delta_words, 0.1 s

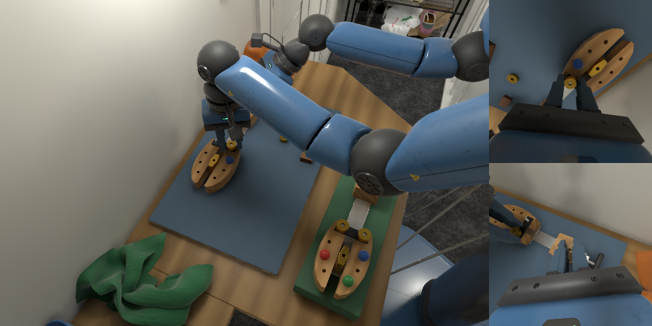R -31 599 613, -70 70 -13, -18 -1 98, 13. L -69 604 484, 0 100 0, -100 0 -8, 27. Base. Camera 672, -5 82 57, 100 6 0

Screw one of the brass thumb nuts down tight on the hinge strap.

R down 4 tipright 1 L down 1 ccw 29 B500500500
